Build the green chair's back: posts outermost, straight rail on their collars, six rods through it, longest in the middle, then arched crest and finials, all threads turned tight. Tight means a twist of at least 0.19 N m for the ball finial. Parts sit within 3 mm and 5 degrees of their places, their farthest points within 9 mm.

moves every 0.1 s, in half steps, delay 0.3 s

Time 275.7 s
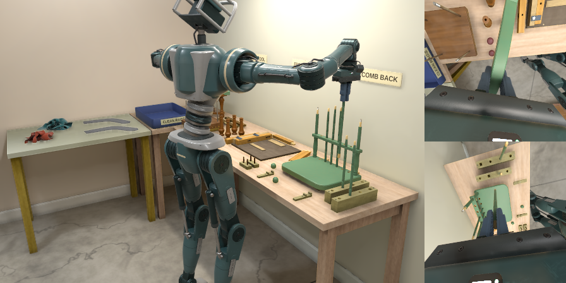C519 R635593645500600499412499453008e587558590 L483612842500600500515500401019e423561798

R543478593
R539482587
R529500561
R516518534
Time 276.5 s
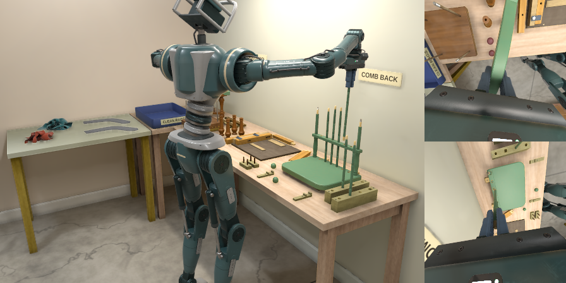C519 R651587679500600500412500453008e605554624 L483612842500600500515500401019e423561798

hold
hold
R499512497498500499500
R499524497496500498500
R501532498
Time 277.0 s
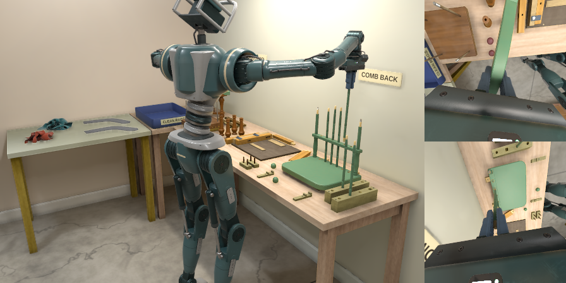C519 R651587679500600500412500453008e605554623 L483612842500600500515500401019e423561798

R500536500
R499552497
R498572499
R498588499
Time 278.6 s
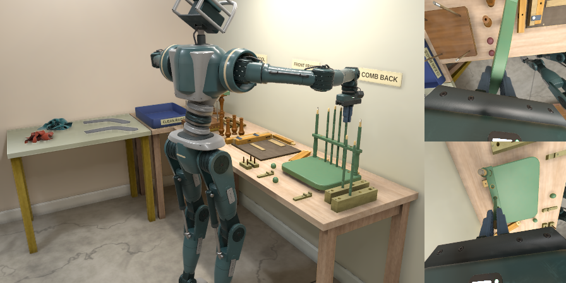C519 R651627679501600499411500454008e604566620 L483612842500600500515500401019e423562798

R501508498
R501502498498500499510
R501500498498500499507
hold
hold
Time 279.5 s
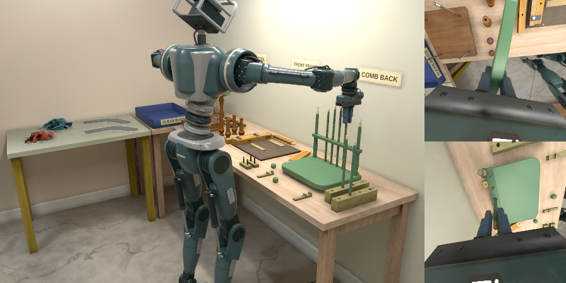C519 R651627679501600498411500454015e604567620 L483612842500600500515500401019e423562798

R498410495502498501500
R489422467
R479446434
R475474412
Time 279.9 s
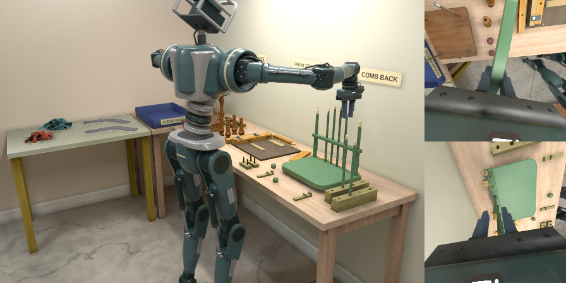C519 R651615679501600498411500454028e604562619 L483612842500600500515500401019e423562798

R472494401
R469504397
R468504399
R469504397
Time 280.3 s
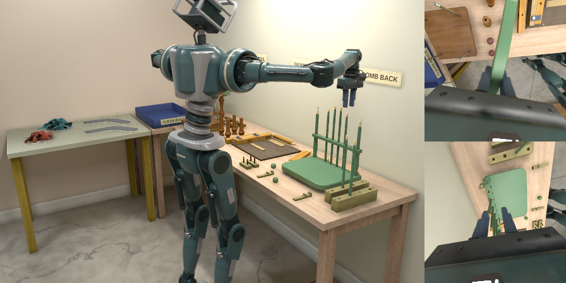C519 R647606667501600499412501453028e600560608 L483612842500600500515500401019e423562798

R471504398501502503500
R471504402
R472504408
R478502427500500500500
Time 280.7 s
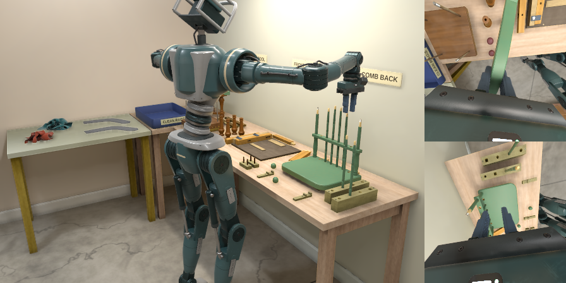C519 R640607645501600499412500453028e588559591 L483612842500600500515500401019e423562798

R485502449
R493502476
R498500492
hold
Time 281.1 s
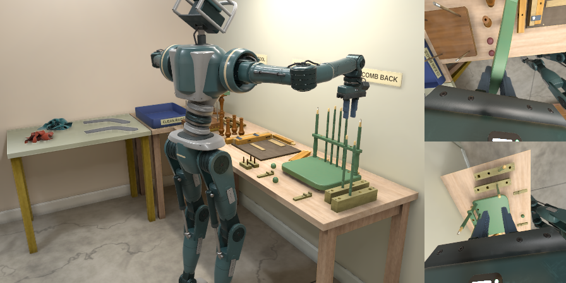C519 R635607626500600500411500454028e576557579 L483612842500600500515500401019e423562798

R500500500
R500504500
R500522500
R500544500
R500570500
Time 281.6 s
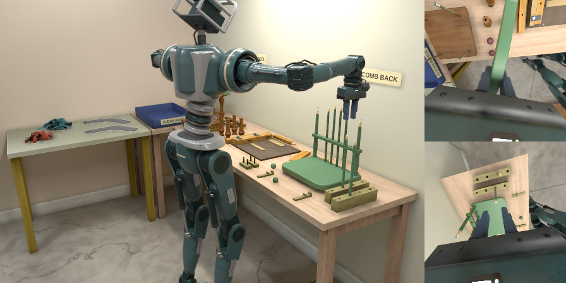C519 R634608623500600500411500454028e573557577 L483612842500600500515500401019e423562798

R500586500
R500584500e507508504
R500574500
R500560500
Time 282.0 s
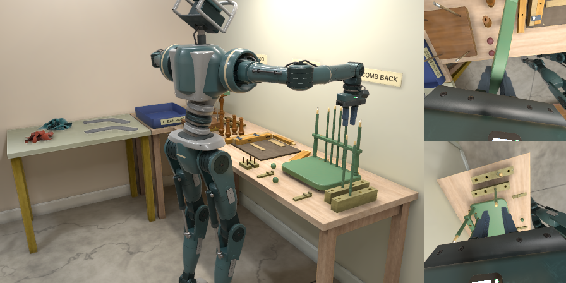C519 R633619623500600500411499454028e574556578 L483612842500600500515500401019e423562798

R500546500
R500526500
hold
hold
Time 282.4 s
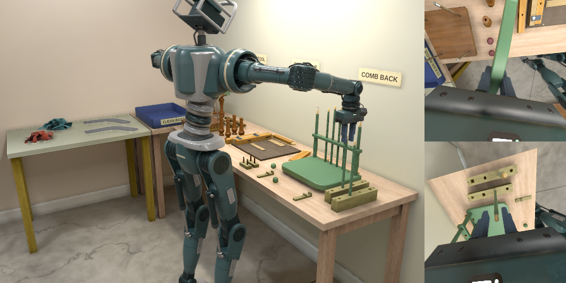C519 R633633623499600500411499454028e575558579 L483612842500600500515500401019e423562798

R500498500500500500472
hold
hold
hold
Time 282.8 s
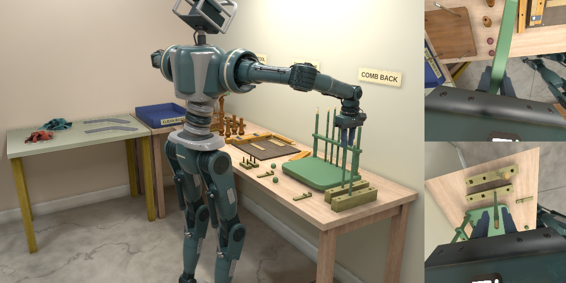C519 R633636623499600500411499454028e576558579 L483612842500600500515500401019e423562798

hold
hold
hold
hold
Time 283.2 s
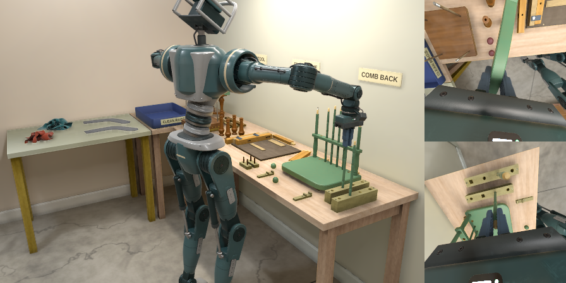C519 R633636623499600500411499454008e576558579 L483612842500600500515500401019e423562798

R500478500
R500452500
R499426502
R498408504
R499400511
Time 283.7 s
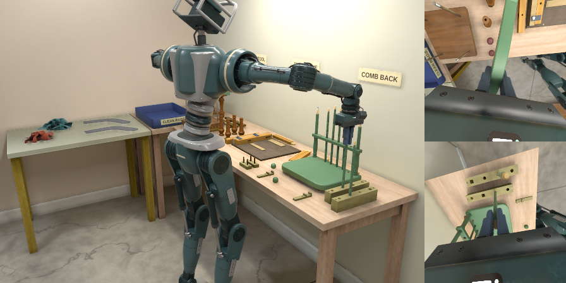C519 R633633623499600500411499454008e576558579 L483612842500600500515500401019e423562798

R498404524
R497424553500498500500
R496446580
R495464597
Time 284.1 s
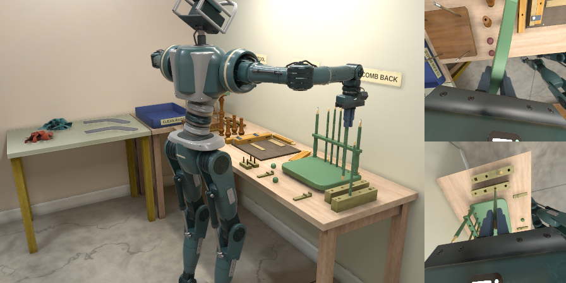C519 R633611625500600500411500454008e574557578 L483612842500600500515500401019e423562798

R496474605
R496478605e556504560
R496478605e554496563 Le499492502
R496478605502500501500e553494570 Le499496502
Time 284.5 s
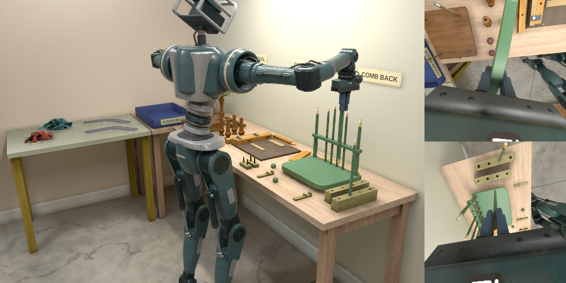C519 R632602642500600500412500453008e581558584 L483612842500600500515500401019e423562798

R494478604
R494478604
R494478604
R494478604
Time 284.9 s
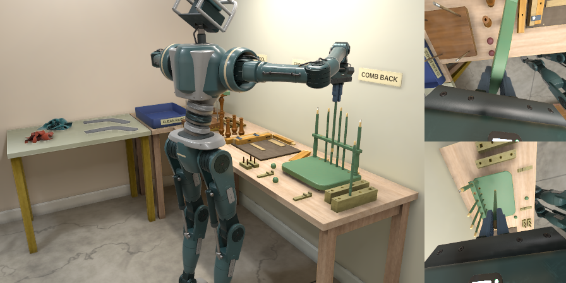C519 R631597664500600500412500453008e594558598 L483612842500600500515500401019e423561798

R494476604
R494476604500500500500e525482597
R497478603e517480595
R505486600
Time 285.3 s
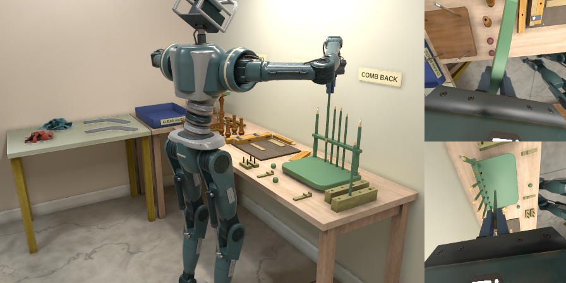C519 R630592689500600500411500453008e604557621 L483612842500600500515500401019e423561798

R514494592
R514510562
R511524531
R507522508
